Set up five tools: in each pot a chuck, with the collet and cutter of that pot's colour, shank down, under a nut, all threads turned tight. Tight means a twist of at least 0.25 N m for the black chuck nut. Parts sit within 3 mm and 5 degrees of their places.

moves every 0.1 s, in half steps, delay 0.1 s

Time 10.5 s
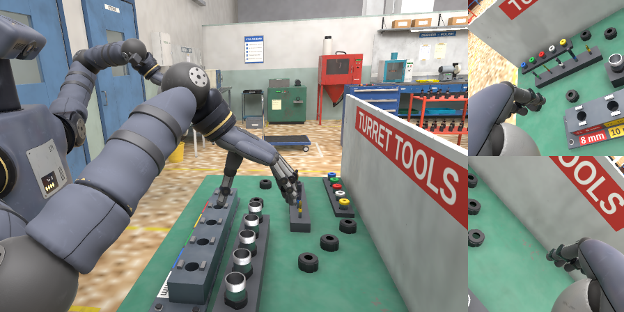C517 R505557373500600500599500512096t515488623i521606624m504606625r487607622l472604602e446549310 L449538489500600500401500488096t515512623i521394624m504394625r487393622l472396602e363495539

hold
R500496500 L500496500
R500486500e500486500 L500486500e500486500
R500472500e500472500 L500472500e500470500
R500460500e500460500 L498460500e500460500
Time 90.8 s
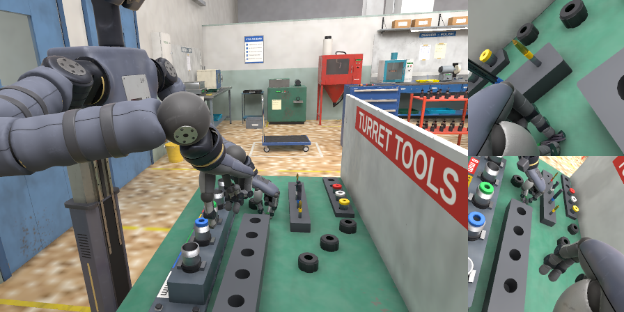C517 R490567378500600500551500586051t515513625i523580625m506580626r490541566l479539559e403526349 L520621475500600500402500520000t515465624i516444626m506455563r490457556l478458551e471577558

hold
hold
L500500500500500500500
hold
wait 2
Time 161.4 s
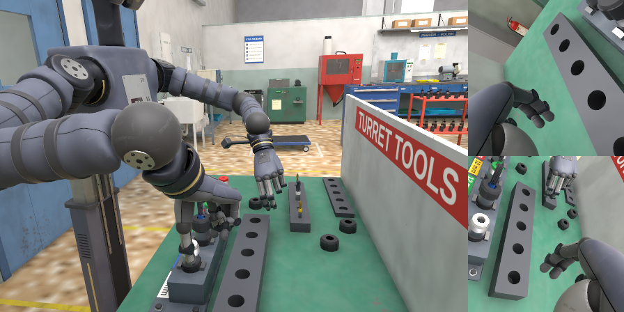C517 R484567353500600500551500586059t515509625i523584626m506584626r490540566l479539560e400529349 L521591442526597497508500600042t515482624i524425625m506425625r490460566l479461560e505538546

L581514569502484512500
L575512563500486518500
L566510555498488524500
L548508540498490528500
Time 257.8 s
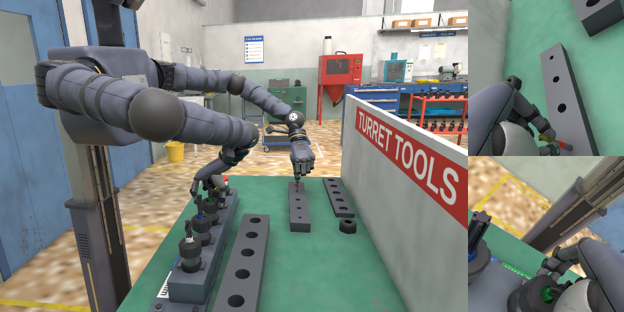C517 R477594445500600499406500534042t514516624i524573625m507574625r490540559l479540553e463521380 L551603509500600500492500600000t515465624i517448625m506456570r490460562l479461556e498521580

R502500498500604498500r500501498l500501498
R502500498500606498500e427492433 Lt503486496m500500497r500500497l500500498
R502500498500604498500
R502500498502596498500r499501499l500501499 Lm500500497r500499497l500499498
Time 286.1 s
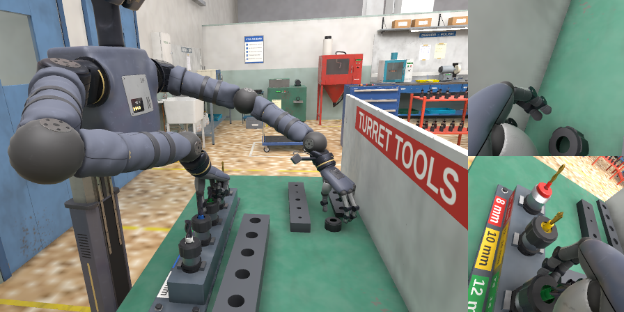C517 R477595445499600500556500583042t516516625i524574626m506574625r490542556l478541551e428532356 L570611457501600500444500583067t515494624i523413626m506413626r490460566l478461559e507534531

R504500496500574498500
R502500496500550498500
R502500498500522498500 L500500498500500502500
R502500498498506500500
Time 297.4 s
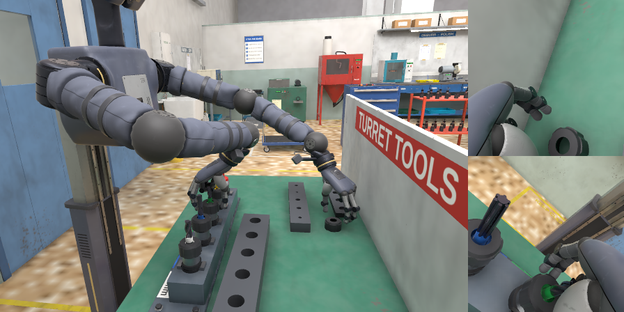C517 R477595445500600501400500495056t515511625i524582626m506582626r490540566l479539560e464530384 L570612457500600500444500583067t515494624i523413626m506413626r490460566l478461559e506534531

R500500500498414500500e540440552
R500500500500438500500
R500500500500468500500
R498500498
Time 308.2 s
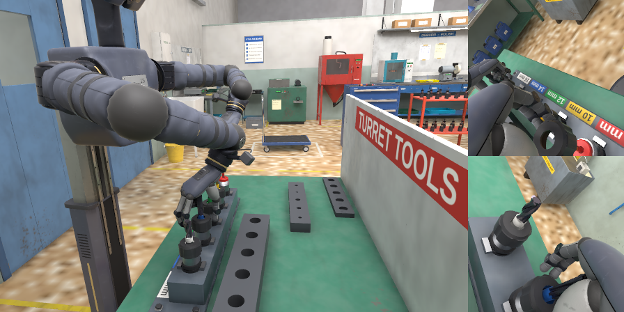C517 R473594420500600500415500448057t515510625i524583626m506582626r490540566l479539560e458518373 L484571494500600500558500581043t516487625i523429626m507429625r490457556l478458551e492513590

R500500500500502500500t500504500i500496500m500494500 L498518498
Rt500504500i500495500m500494500 L500528500
Rt500504500i500495500m500494500 L500536500
Rt500499500i500494500m500500499 L500540500
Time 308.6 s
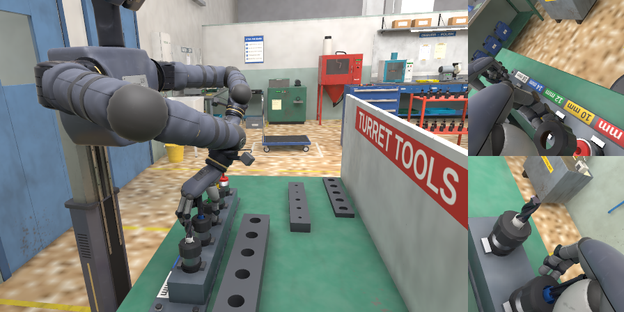C517 R473594420500600500414500449048t515515625i524579626m506577626r490540566l479539560e458519373 L484576494500600500558500581043t516487625i523429626m507429625r490457556l478458551e493515589

Ri500494500 L500542500
R500500500500506500500i500494499m500500499 L500542500t500478496i499513497e504510492
R500500500500516500500t500506499i500497499m500496499l500500499 L500540500
R500500500500534500500t500514498i499494499m500492499r500501498l500500498 L500534500
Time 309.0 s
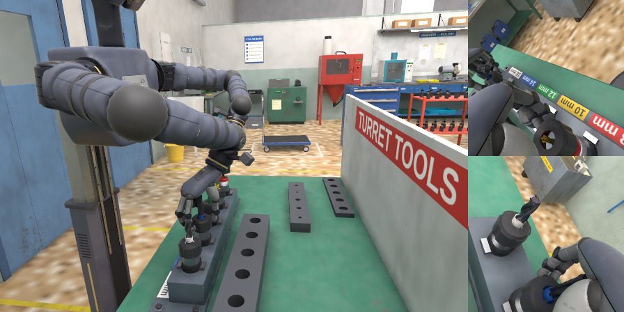C517 R473594420500600500413500450047t515514625i524574626m506577625r490540566l479539560e458519373 L484585494500600500558500581043t516487625i523429626m507429625r490457556l478458551e493519588

R500500502500556500500t501521497i499490498m500489498r500500497l501500497e484502484 L498528502
R500500502500578500500t502520496m500489497 L500520502
R500500502500596500500t502520496i498488497m500488497r500500497l501500497 L500516500
R500500502500604500500r500500497e444508454 L500512500
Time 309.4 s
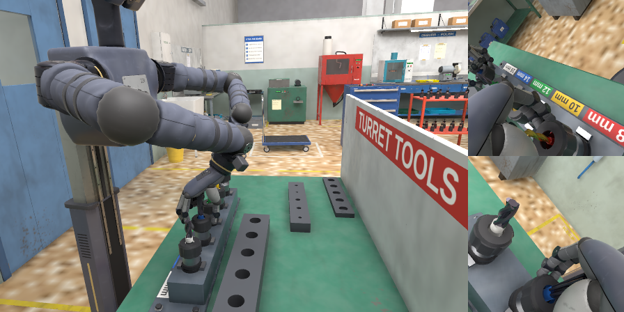C517 R473594420500600500401500487042t515517624i525573626m506576625r491540563l479539557e454520369 L484591494500600500558500581043t515487624i524429626m507429625r490457556l478458551e493521587

R502500502500604500500l500500497 L500508500500504500500
R502500502500604498500r499500497 L500504500500524500500
R504500502500604498500e422496453 L500500502500546500500
R504500500500604498500r500501497l500501498 L500500502502574500500
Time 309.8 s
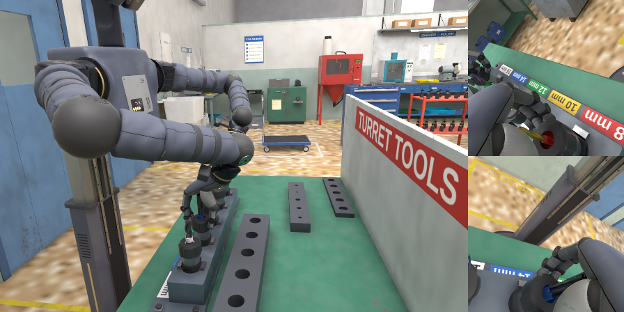C517 R473594420500600499420500560042t516517624i524573625m506576625r491540560l479539554e440522360 L484594494500600500564500577043t515487624i524429626m507429625r490457556l478458551e494523586

R506500498500606498500 L500500502502596500500t502478496
R506500498500606498500e412490465 L500500502500606500500e545500410
R504500498500602498500r499501499l500501499 L502500502500606500500
R504500498500592498500 L502500502500594500500
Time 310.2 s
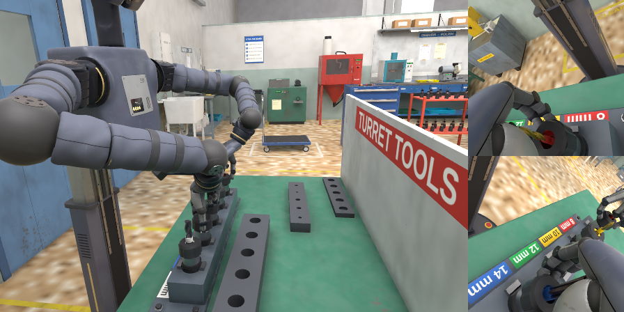C517 R473594420499600500485500599042t516517624i524573625m506576625r491541558l479540552e423520351 L483594494500600500597500523043t515486624i524429626m507429625r490457556l478458551e502524571

R502502498500582498500 L502500502500582498500
R502502498498576498500r500501499l500501499 L504500502500576498500e517494434
R502502498498572498500 L504500500502574498500
R502502498500570498500e462520498 L504500500502572498500
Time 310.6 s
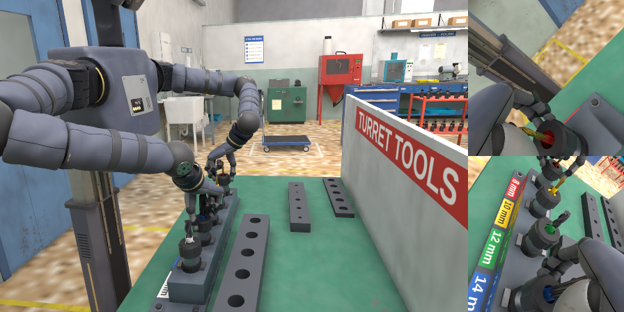C517 R473594420499600500547501588042t516517624i524573625m506575625r490541557l478541551e410518348 L483593495500600499592500460043t516486624i524429626m507429625r490457556l478458551e507524556

R502502498500568498500e462540502 L504500500500576498500e512486444
R502502496500566500500 L506500500500590500500
R504500496500558500500 L506500498500602498500e507472432
R504500496500534500500 L506500498500606498500e507450434
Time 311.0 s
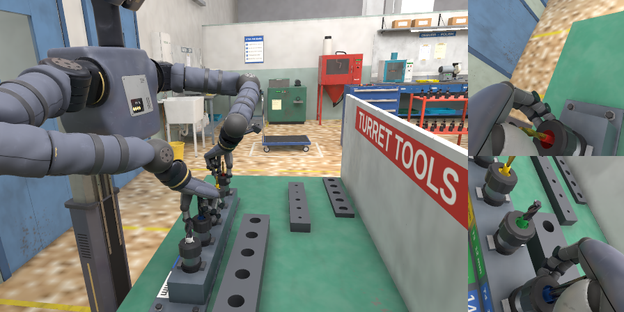C517 R473594420499600500584500555042t516517624i524573625m506575625r490542556l478542551e403524348 L483593495499600500553500415043t516486624i524428626m507429625r490457556l478458551e510522544

L506500496500600498500
L504500496500580500500e502470466
L502500496498556500500e500470474
L502500496498530500500
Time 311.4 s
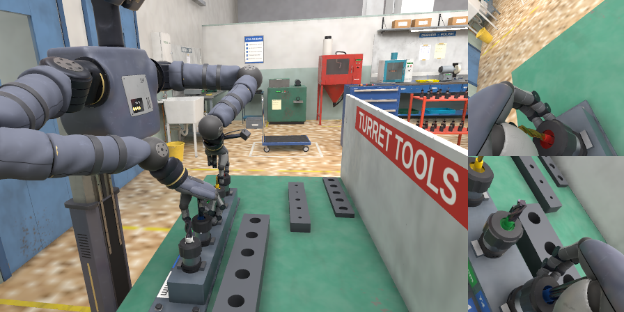C517 R474594420500600501591500542042t516516624i524573625m506575625r490542556l478542551e403525349 L484593495500600501486501401043t515486624i524428626m507429625r490457556l478458551e510514532

L502500496
Rt499521496i499489498r500501499
hold
Rt499514498i499493499m500493498r500501500 Lt502486498i498509498m500507498
R502502498500498500500t500503500i499498500m500498500r500499500 L502502496498496498500t500497500i500502500m500502500
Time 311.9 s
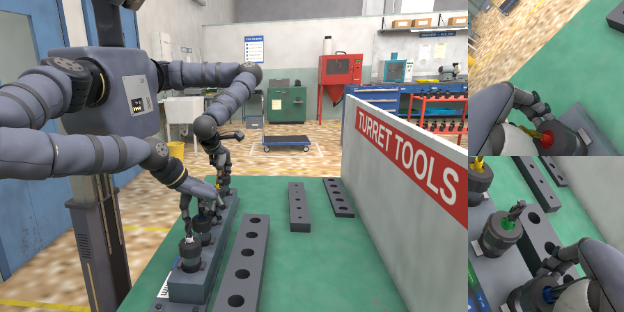C517 R474594420500600500591500542042t516516624i525572625m506575625r490543556l478542551e403525349 L484593495500600501472501404043t515486624i524428626m507429625r490457556l478458551e510511530

R502502498500496500500t500499500i499501500m500501500 Lt500501500i500499500m500499500
Rt500498500i500503500m500503500 L502502496498496500500t500502500i500498500m500498500
R500502498500494500500t499497500i500504500m500504500 L502502498498496500500t501503500i500497500m500497500
R500500498500488500500t499496500i500506500m500506500r500500501l500500501 L502502498498490500500t501505500i500494500m500494500r500500501l500500501
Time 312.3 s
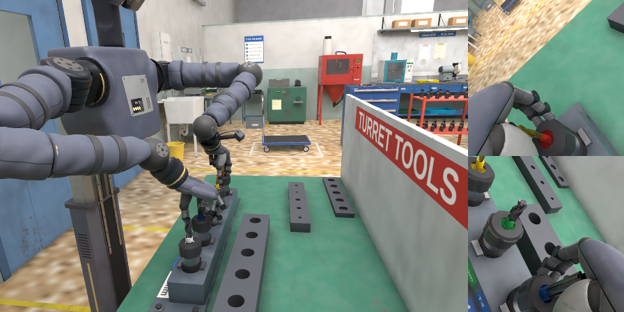C517 R474594420500600500590500543047t517514625i524575625m506576625r490542556l478542551e403525349 L484594495500600501474501403047t515488624i524426626m507426626r490457556l478458551e510511530

R500500500500478500500t499496500i499506500m500505500r500499504l501498503 L502502500498478500500t500503500i500491500m500491500r500500503l501502503
R498500502500460500500t499499500r500499507l501498505 L500500500500460500500t500499500i500493499m500492499r500501504l500501503
R498500502500444500500r500499506l500499503 L500500500500444500500m500497500r500502506l501502505
R500500502500436500500r500499504l500500502 L500500500500436500500r500501504l500501503e500512524
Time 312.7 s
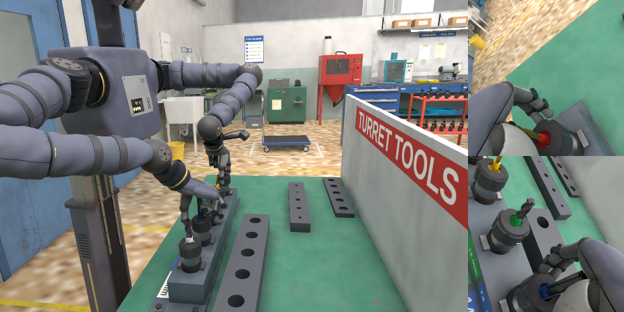C517 R474594420500600500582500558057t516510625i524581625m507582625r490541560l479540554e403523348 L485594495500600500490500400059t515491624i524418626m507417625r490458559l478460554e511513532

R502500502500432500500r500500502l500500503 L500502502498434500500i499500500r500500503
R502500500500428500500r500500502l500500503 L500500500498432500500r500500502l500500502
R500498502500422500500r500500502 L500500500500426502500r500500502e498512540
R498498502500416500500r500500502l500500502 L498500500500418502500r500500502l501500502
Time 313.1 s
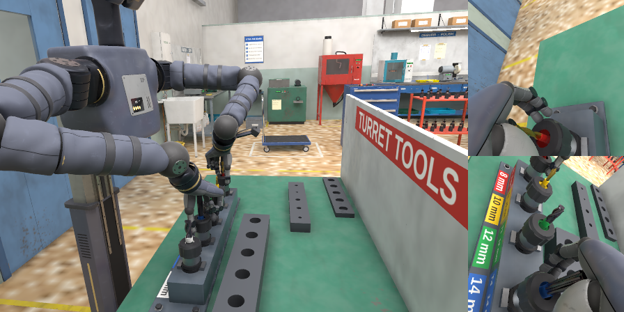C517 R474595420500600499544501590056t515511625i524582625m507582625r490540564l478540557e409521348 L485594495501600500539500408057t515489624i523417625m507417626r490459563l478461557e510516539

R498498502502408500500 L500500500500410500500r500500502
R498500502502400500500 L500500502500404500500r500501501l501500501e491506570
R500500502500396500500 L500500502498402500500r500501501
R500500500498396500500e590508537 L500500500498400500500
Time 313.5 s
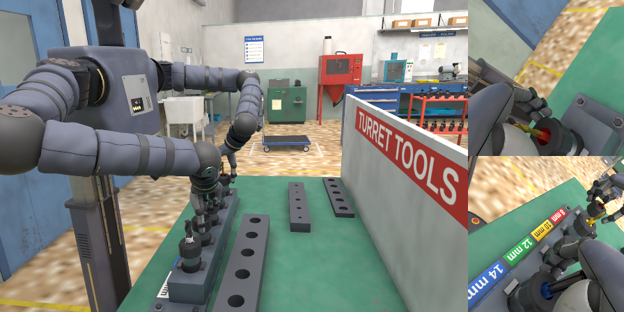C517 R474594420500600500479500598056t515511625i524582625m507582625r490540566l478540559e422524352 L484594495500600501587500451057t515489624i523417625m507417626r490459566l479461559e509518551

R498500500498396500500 L500500500500400500500
R498498500500396500500e582498545 L500498500500400500500e469500590
R498500500500396500500e580488547 L498500500498400500500
R500500498498396500500 L500500500498400500500
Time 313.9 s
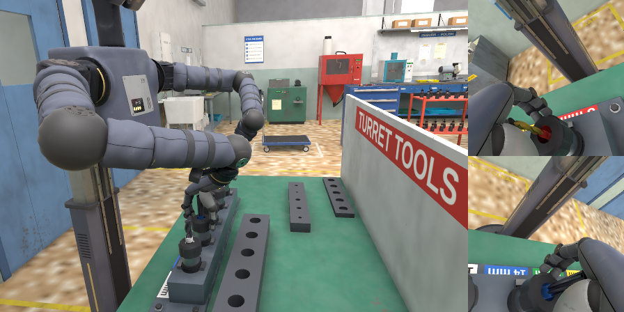C517 R473594420500600501417499555056t515511625i524582625m506582625r490540566l478540559e440525360 L485594495500600501597500524057t515489624i523417625m507417626r490460566l479461559e504519570

R500500498498398500500e562488545 L500500502500402500500e457490576
R500500500498400500500 L500498502500404500500
R500500500498416498500 L500498500498412500500e466480548
R500502500500440498500e526484522 L496500498498422500500e468496540
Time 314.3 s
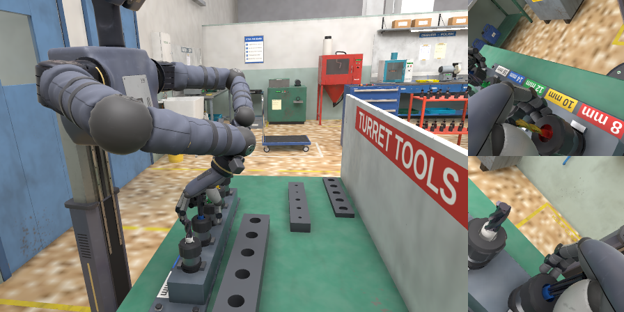C517 R474594420500600500402500483056t515511625i524582625m507582625r490540566l478540559e453522369 L485594495500600501556499583057t515489624i523417625m507417626r490460566l479461559e495517586

R500500498500456500500e524470518 L496498496500428500500e462530542
R500500498500472500500 L498500498500432502500e460550536
L502500502500438500500
L502500500500460498500
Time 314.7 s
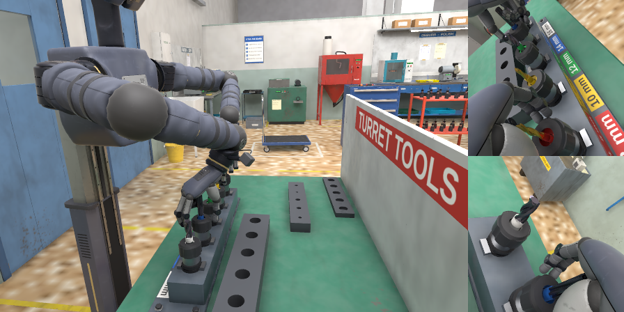C517 R474594420500600500414500449056t515511625i524582625m506582625r490540566l478540559e458518373 L484594494499600500505500600057t515489624i523417625m507417626r490460566l479461559e488521594

L502498498
L502500498500498500500
hold
Rt500503500i500497500m500496500 Lt500497500i501504500m500504500
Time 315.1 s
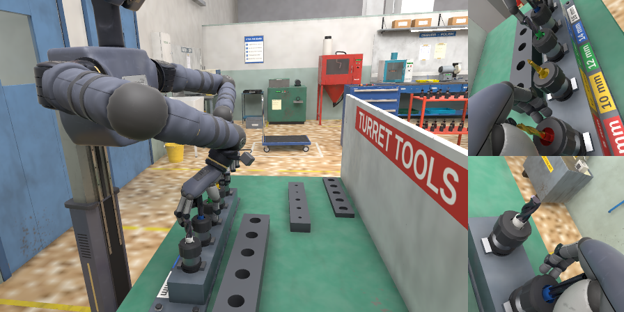C517 R474594420500600500414500449056t515511625i524582625m506582625r490540566l478540559e458518373 L485594494500600500487500599057t515489624i523417625m507417626r490460566l479461559e485524596

Rt500505500i500495500m500495500 Lt500495500i501505500m500505500
R498500500500502500500i500495500m500495500 L500500500500502500500i500505500m500505500
Rt500504500i500495500m500495500 Lt500496500i500505500m500506500
R500500500500502500500t500504500i500495500m500495500 L500498500500502500500t500496500i500505500m500506500
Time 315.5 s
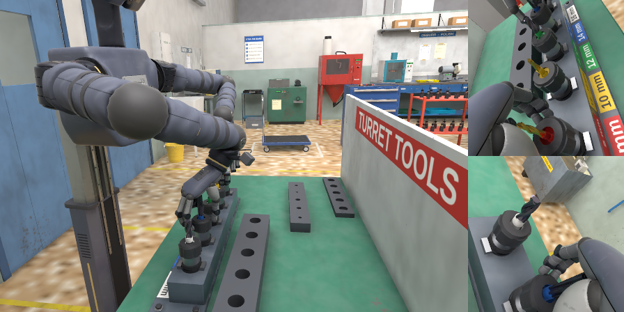C517 R473594420500600500414500449048t515515625i524578625m506578625r490540566l478540559e458518373 L485594495500600500488500599049t515485624i524422625m507422626r490460566l479461559e486524595

Rt500499500i500495500m500499500 Lt500501500i500499500m500506500
Rt500501500i500499500m500499500 L498500500t500498500i500501500m500502499
R500500500500506500500t500508499i500497500m500495499r500500499 L498500500500506500500t500490498i499505499m500505498r500500498l500500499
R500500500500514500500t501517497i499493498m500491497r500500497l501500498 L500500500500514500500t501481497i499509499m499508497r500500497l500500497
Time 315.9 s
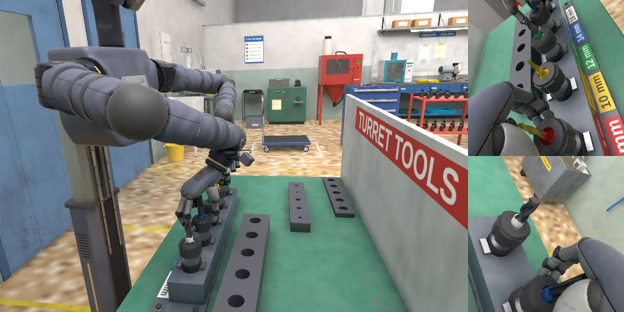C517 R473594420500600500413500450046t515514625i524575626m507577626r490540566l478540559e458518373 L485594494500600500489500599047t515486625i524423625m507426626r490460566l479461559e486524595

R500500500500532500500t502521496i499490498m499489497e492500492 L500500500500532500500t501479496i499510499m499510497
R500500500500552500500r500500497l501501497 L500500500500550500500t501479496i499511499m500511497r500500497l501500497
R500500500500564500500t502521496i499489498m499488497r500500497 L500500500500562500500t500480496r500500497l501499498
R500500502500570500500r500500497l500500498 L500500500500570500500i499511498l501499498
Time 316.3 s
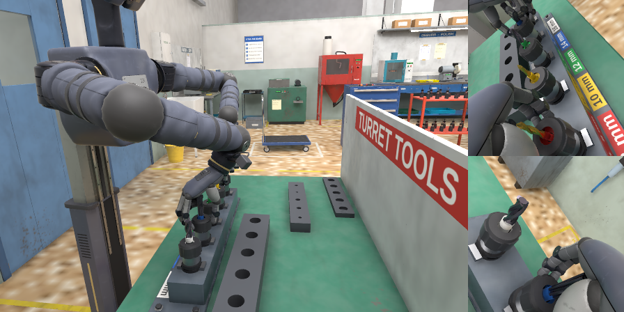C517 R473594420500600500404500471042t515517624i524574625m506576625r490540563l479540557e456519371 L485594494500600500511500599043t516483624i524424625m506426625r490460563l479461556e488520593

R500500502500576500500r500500497l500500498e464502468 L500500502500576500500r500500497l500500498
R502500502500588500500 L500500502500586500500
R502500502500598500500r500501497l500501498 L500500502500596500500r500499497l500500498
R502500502500604500500e428502453 L500500502500602500500
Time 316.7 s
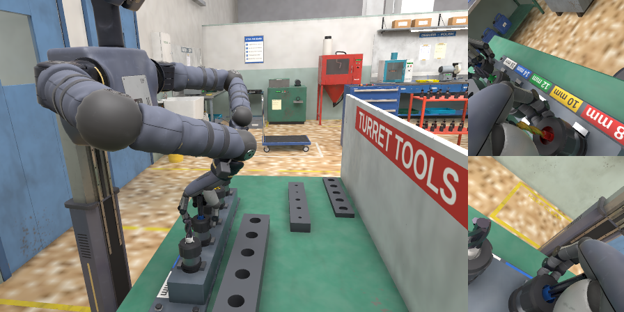C517 R473594420500600500404500528042t515517624i524574625m506576625r490540560l479540554e448520364 L485594494500600500562500578043t516482624i524424625m506426625r490460559l479460554e495519585

R504500500500604498500 L500500502500604500500
R504500500500604498500r499501498l500501498 L500502502500604500500r499499498l500499499e541502410
R504500500500604498500 L502502504502602498500
R504500500500604498500e412484465 L502500504502602498500
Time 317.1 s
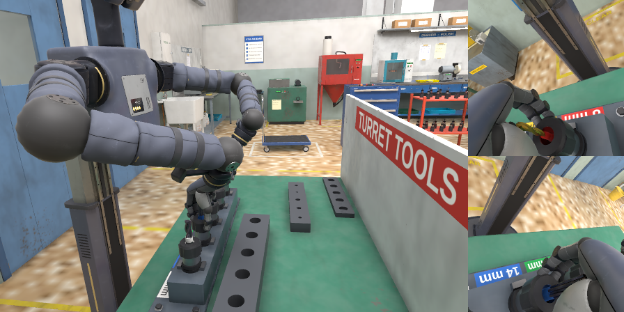C517 R473594420499600499451500587042t516517624i524574625m506576625r490541557l478541553e431521355 L484594494499600499599501514043t515483624i524424625m506426625r490459557l479460552e504521568

R504500498500602498500r500502499l500500499 L502502502500598498500
R504502498500592498500 L504502502500588500500r500498499l500499499e515492430
R504502498500580498500 L504500504500578500500
R504502498498574498500 L506502502502572498500
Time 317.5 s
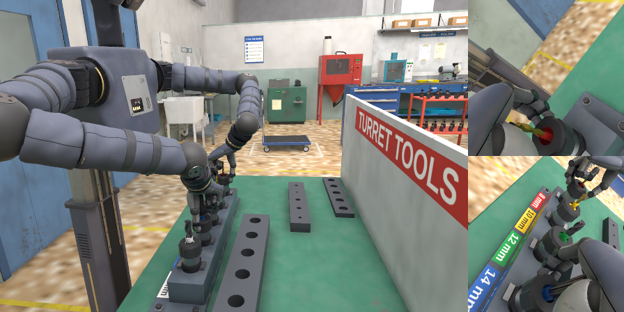C517 R473594420499600500523500597042t516518624i524574625m506576626r490543556l478542551e415518349 L484594495499600499584500446043t514483624i524424625m506426625r490458556l478459551e509520551

R502502498498570498500e458510494 L504502502500570498500e506490452
R502502498500570498500e458532500 L504502502500568498500t504480496
R504502498500568500500e466540502 L504502500500572498500
R504502496498566500500t499520496m500488497 L506502500500586498500
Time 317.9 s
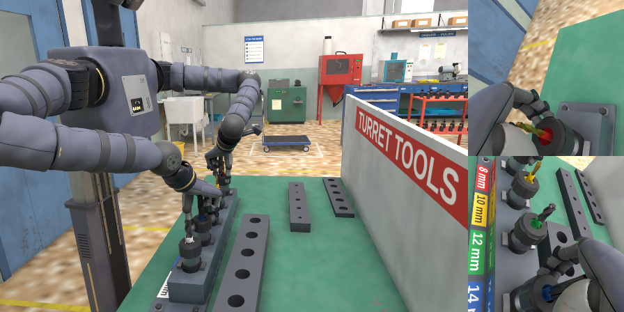C517 R473594420499600500569500572042t517517624i524574625m506575626r490543556l478542551e406520348 L484594495499600500545500411043t513483624i524425625m506426625r490457556l478458551e510518541

R504500496498554500500 L506502500500590500500e502476460
R504500498500530498500 L506502500500578500500e502454460
L504502500498558498500e500456468
L504502500498530498500
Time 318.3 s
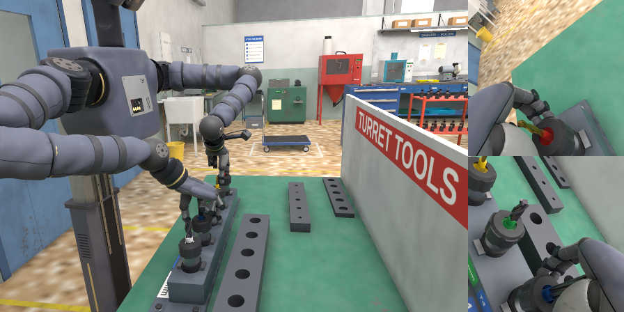C517 R474594420500600501591500543042t516517624i524574625m507575626r490543556l478542551e403525348 L484594495499600501486500401043t514483624i524425625m506427625r490457556l478458551e510513532

hold
hold
L502500500500500500500
hold
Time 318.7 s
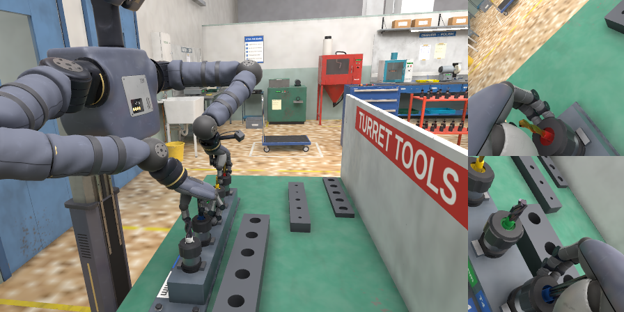C517 R474594420500600501591499542042t516517624i524573625m507575626r490543556l478542551e403525348 L485594495500600500472500404043t515484624i524425625m506427625r490457556l478458551e510510530

L502502500
R504502498498500500500
Rt499515498i499493499m500492498 Lt502485498i499507499m500507498
R502502498500498500500t500504500i500498500m500498500 L504502500498496500500t501496500i500502500m500502500
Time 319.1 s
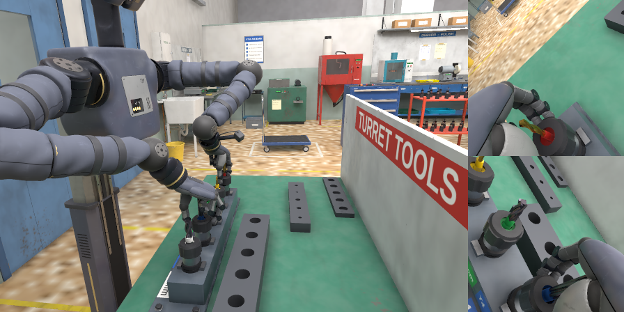C517 R474594420500600500591500542042t516517624i524573625m507575626r490543556l478542551e403525348 L484594495500600501472501404043t515484624i524425625m506427625r490457556l478458551e510510529

R502502498500496500500t500499500i500501500m500501500 L504502498498494500500t500501500i500499500m500499500
Rt500498500i500502500m500502500 Lt500502500i500497500m500497500
R502502498498496502500t499497500i500504500m500504500 L502502498498494500500t501503500i500496500m500496500
R500502498500490502500t499497500i500505500m500505500 L500502498498490500500t501503500i500495500m500496500
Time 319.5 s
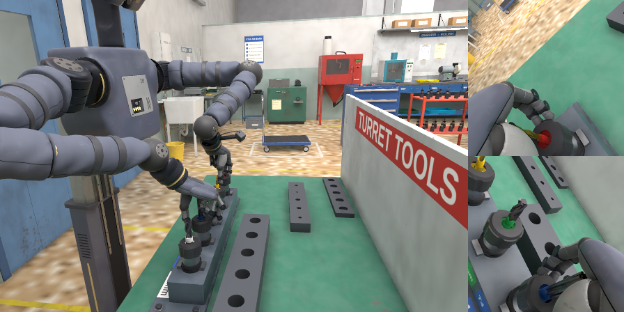C517 R474594420500600500590500543047t517514625i525576626m507576626r490543556l478542551e403525348 L485594495500600500474500403048t515486624i524423625m506424626r490457556l478458551e510510530

R500500500500480500500t499496500i499507500m500506500r500499502l500499501 L498502500500480500500t500503500i500495500m500493500r500501502l500501501
R498500502500462500500t499498500i499505500r500498506l501498505 L498500500500462500500t500501500m500495500r500502506l501502505
R498500502500446500500t499500500r500498504l501498504 L500500500500448500500r500502504l500502504
R500500502500438500500r500498507l501499506e520478498 L500500502500440500500r500502506l501502506
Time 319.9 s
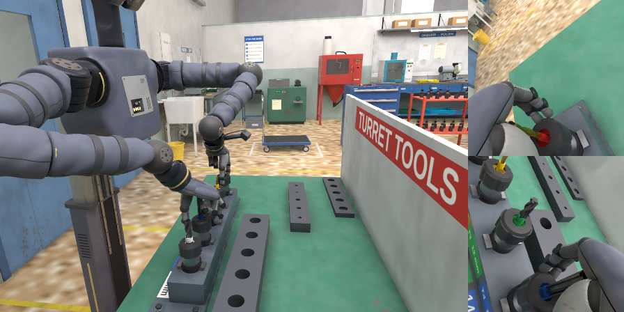C517 R474595420499600500579500561057t516510625i524582626m507583626r490542559l478540554e404523348 L485594495500600500495500400056t515489624i524418625m506418626r490458559l478460554e511511531

R502500502500434500500m499500500 L500500502500436500500r500501505
R502498500500432500500r500499505l500499504 L500500500500434500500r500501505l501500504
R498498500500424500500r500500502l500500502 L500500500498428500500r500500502l500500502e498512538
R498498502502418500500l500500501 L500500500498422500500r500500501
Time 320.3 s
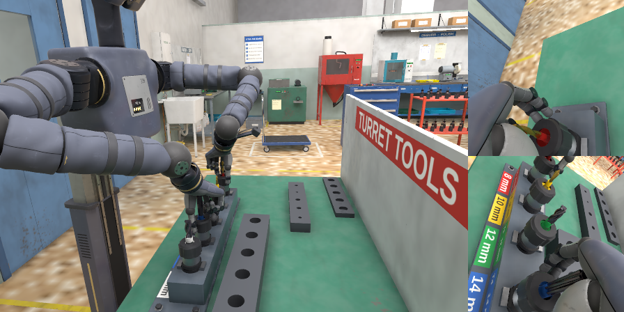C517 R474595420500600499541501591057t515511625i524583626m506583626r490540565l478539559e409520348 L485594495500600500542500409056t515489624i524418625m506417626r490460565l479461559e511515538

R498500504502410500500 L500500500500414502500e494510558
R498500502500402500500 L500500500500406502500
R500500502500398500500 L500500500500402500500e487508580
R500500502500396500500 L500502502498400500500
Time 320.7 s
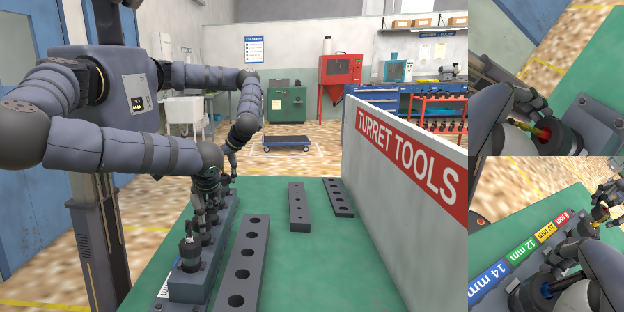C517 R474594420500600500474500597057t515511625i524583626m506583626r490540566l478539559e422522351 L485594495500600500589500455056t515489624i524418625m506417626r490460566l478461559e509517550

R498500500500396500500e586506539 L500500500498400500500e477500588
R498500500498396500500 L500498500500402500500
R500500498498396500500 L500498500500402500500
R500500498498396500500e572486547 L500500500498400500500e461494586
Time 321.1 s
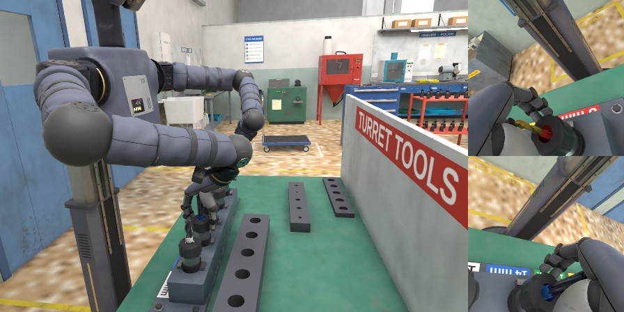C517 R473594420500600501414500551057t515511625i524583626m506583626r490540566l478539559e439524359 L485594494500600501596500527056t515489624i524418625m506417626r490460566l478461559e505518568

R500500498498396500500 L498500502498400500500
R500500498498398498500e556480544 L498500502500400500500
R498500500500414500500 L498498500500408500500
R500500500500436500500 L498498498500420500500
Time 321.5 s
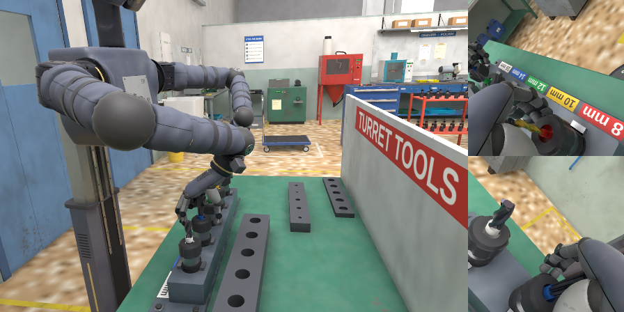C517 R474594420500600500402500479057t515511625i524583626m506583626r490540566l478539559e453521369 L485594495500600501553499585056t515489624i524418625m506417626r490460566l478461559e496516585

R500502498500452500500 L498498498498428500500e462524540
R500502498500470500500 L498498498498432500500e458546540
L500500500500438500500
L502500500500460500500
